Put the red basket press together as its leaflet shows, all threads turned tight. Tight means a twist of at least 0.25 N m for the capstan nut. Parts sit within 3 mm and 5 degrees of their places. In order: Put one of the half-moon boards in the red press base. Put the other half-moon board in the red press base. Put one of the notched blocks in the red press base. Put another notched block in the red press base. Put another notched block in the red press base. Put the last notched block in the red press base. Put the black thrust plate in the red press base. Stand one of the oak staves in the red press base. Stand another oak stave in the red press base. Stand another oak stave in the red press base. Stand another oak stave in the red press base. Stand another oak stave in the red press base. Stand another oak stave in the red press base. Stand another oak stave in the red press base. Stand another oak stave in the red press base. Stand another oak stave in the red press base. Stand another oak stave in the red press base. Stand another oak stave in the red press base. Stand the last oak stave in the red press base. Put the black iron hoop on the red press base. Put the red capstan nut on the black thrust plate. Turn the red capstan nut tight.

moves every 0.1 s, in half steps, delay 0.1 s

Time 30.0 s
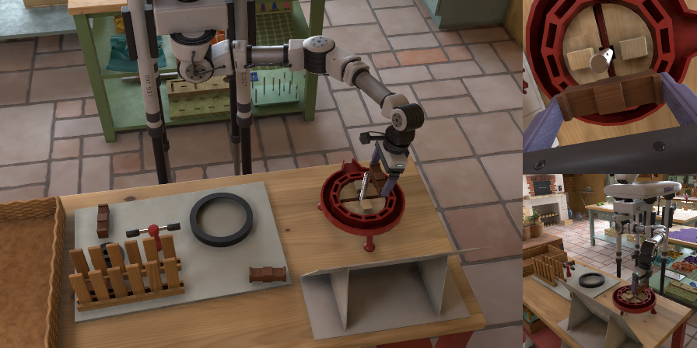C548 R584821533483598497484500599099e544769611

R500512500
hold
hold
R497502500
R494504499
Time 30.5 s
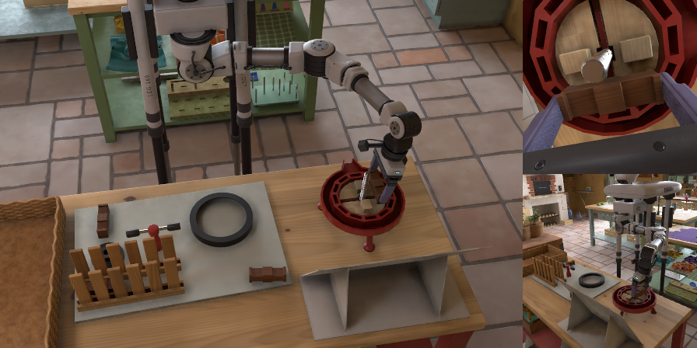C548 R584824533483598497484500599099e544769611

R492506499
R490508500
R493510500501502502500
R496510501
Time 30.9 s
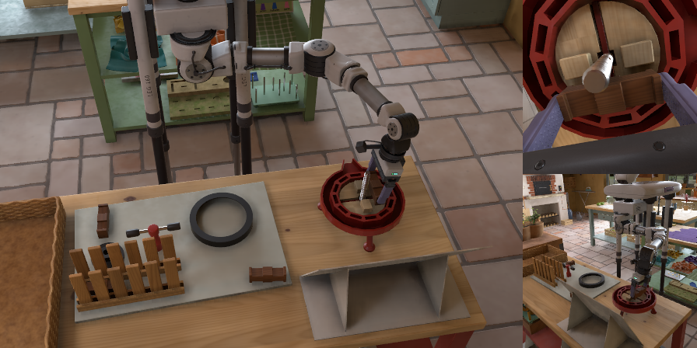C548 R583826533483598497484500599099e544770612

R496510498
R497510500
R500512500
R500512500
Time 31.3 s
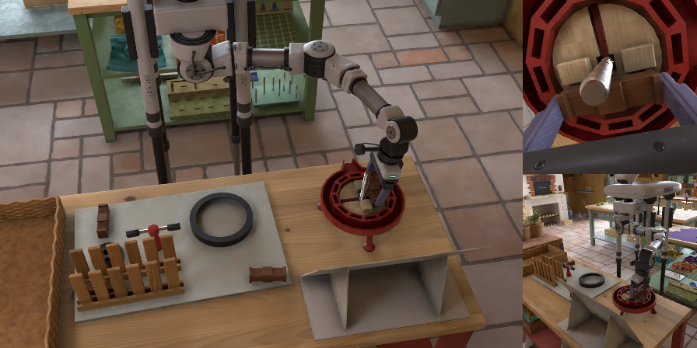C548 R582828533482598498485500599099e544772611

R500512500
R500510500
R500510500
R500510500
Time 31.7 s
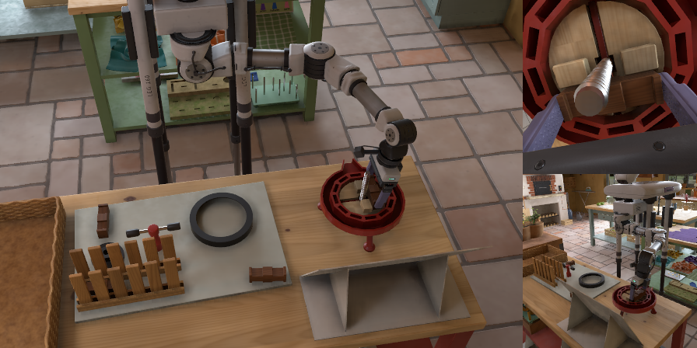C548 R582831533482598498485500599099e544773611

R500508500
hold
hold
R500504500500500500511
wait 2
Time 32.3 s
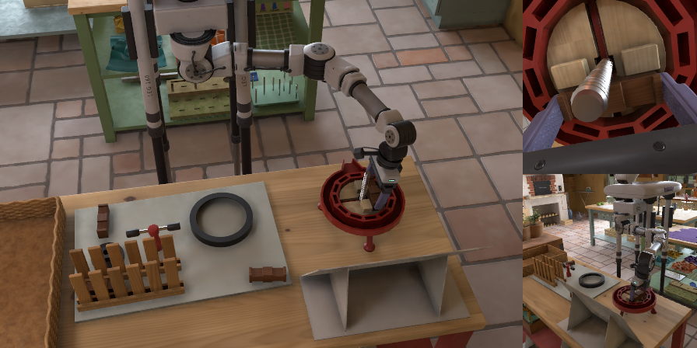C548 R582831533482598498485500599099e544773611

hold
hold
hold
R501488502
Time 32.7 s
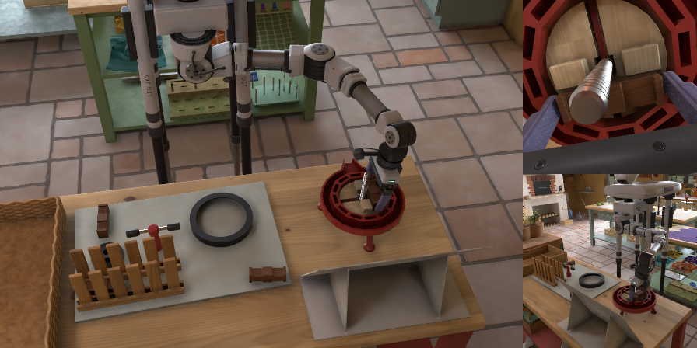C548 R582832533482598498485500599110e544773611

R506464501
R496444501
R469440498500500497500
R433450497
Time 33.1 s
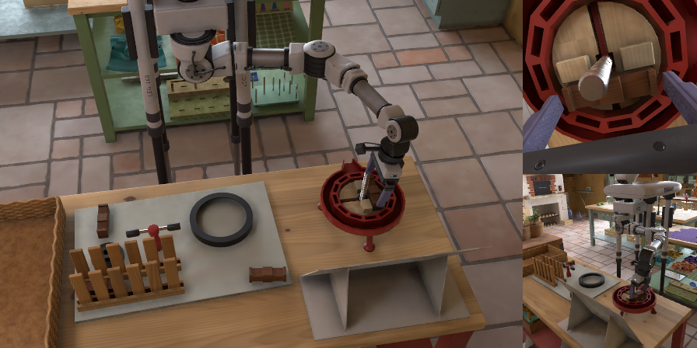C548 R581824533482598497485500599110e544768613

R399466494502500496500
R378484492502500493500
R368498492501500492500
R366504494501500492500
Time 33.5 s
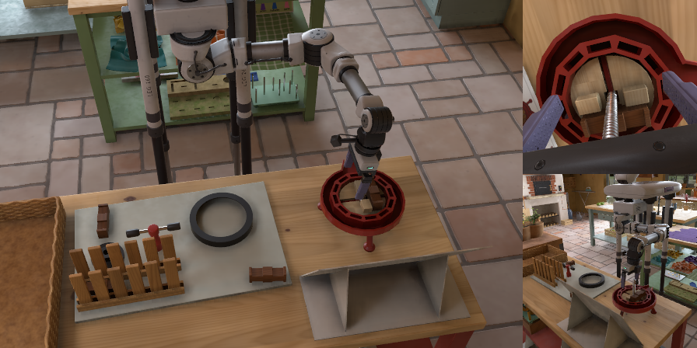C548 R560818531487599498484500599110e544764621

R366508494501500492500
R365510492501500492500
R364510490503502490500
R367510491503502490500
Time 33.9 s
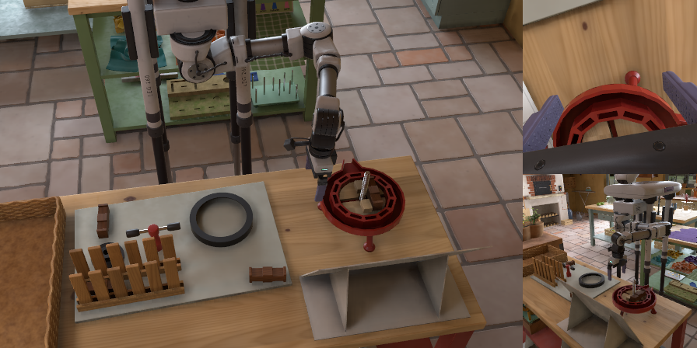C548 R532819530495600499484500599110e543761620

R367510491501500492500
R367508491501500492500
R367508491502502489500
R367508491502502489500
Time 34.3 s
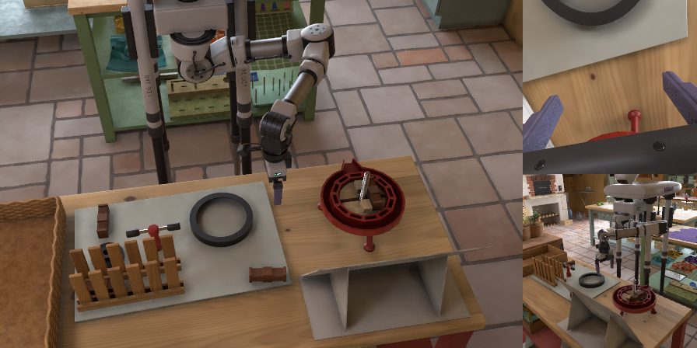C548 R504821528502600501485500599110e543756607

R367508491501500492500
R368508492501500492500
R368508492501500492500e459488369
R370508491500500490500e444490363
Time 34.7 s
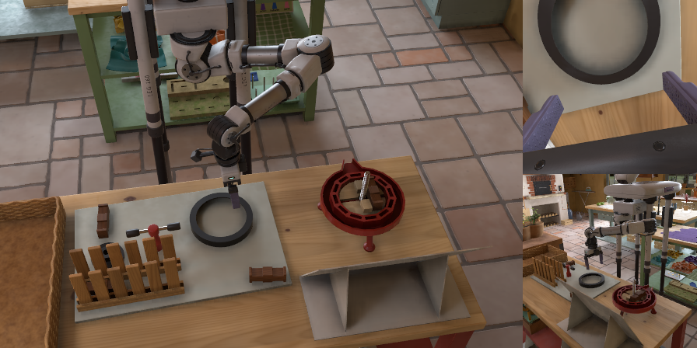C548 R476822527510599502486500599110e537752582

R369508490500502490500
R369506490502502489500
R368506492503500490500
R370506491501500492500
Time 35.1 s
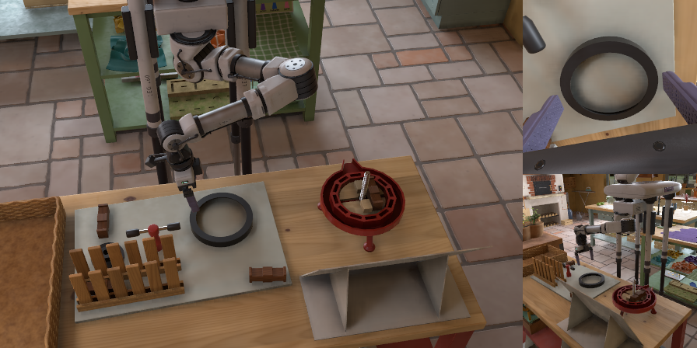C548 R448824525519598502486500599110e518749552

R369508490500502490500
R367506491500502490500
R367506491501500492500
R368510492501500492500
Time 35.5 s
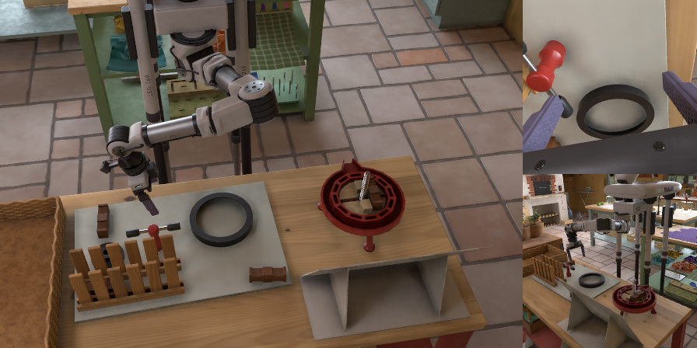C548 R420825523526596503487500599110e489750532

R370514491501502492500
R374524490500502493500
R381540490500500493500
R405554492
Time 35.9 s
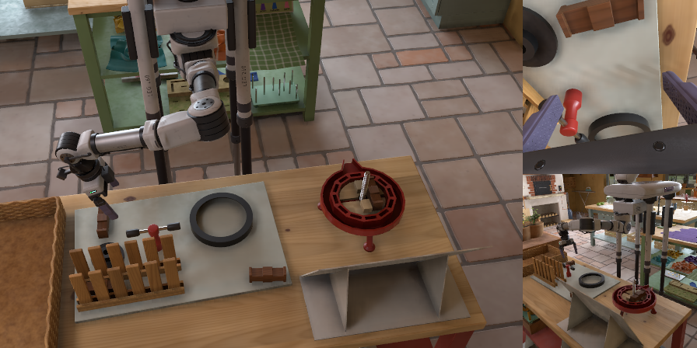C548 R393830522532595504487500599110e459755524

R442556495
R476546498
R494524499
hold
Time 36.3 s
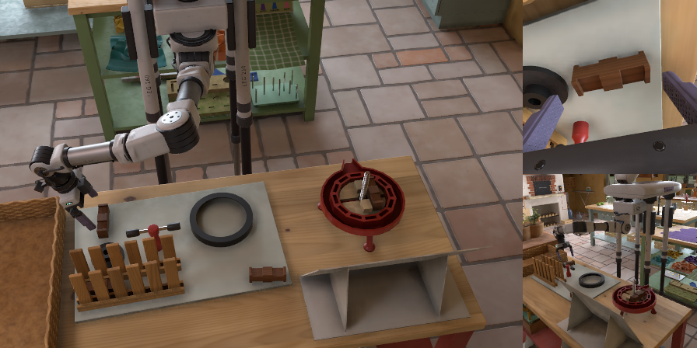C548 R382840521534594504487500599110e450761522

hold
R507520502
R514540505
R518548504
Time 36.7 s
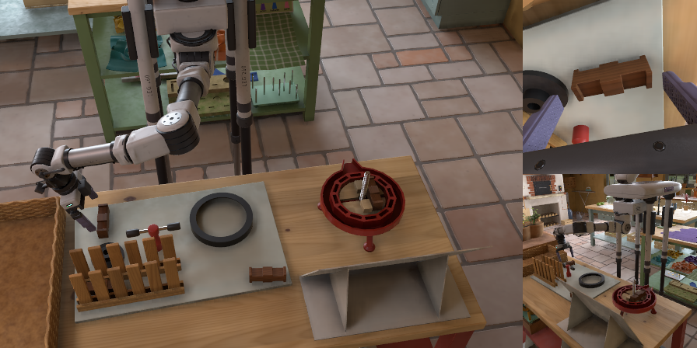C548 R383843522534594504487501599110e451763522

R516542501501502502460
R510526500501500502460
R503510500500500500460
hold
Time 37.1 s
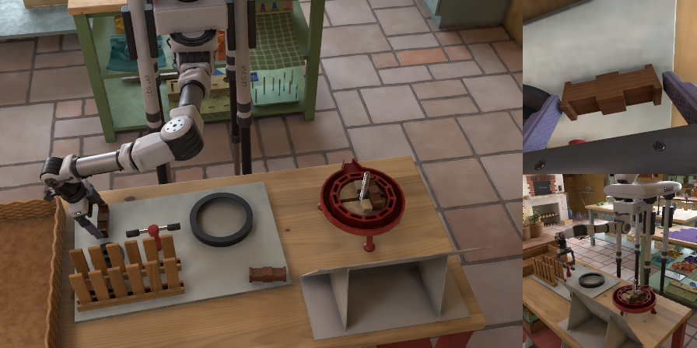C548 R386850522533594504487500599108e453766522

R500500500500500500460
R500500500500500500490
R500496500500500500490
R500474500500500500490e506492501
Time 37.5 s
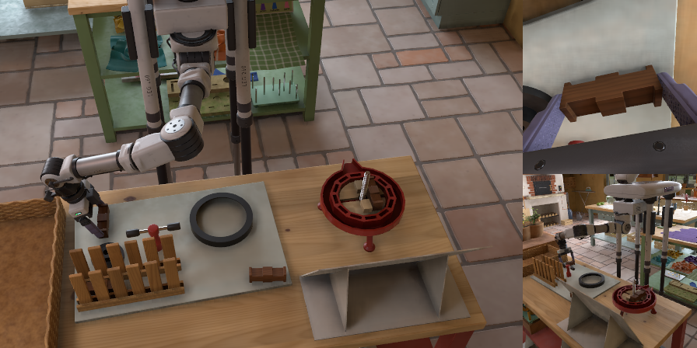C548 R386850522533594504487500599099e453765522

R503448500e514478502
R513416501
R528396502
R554392503
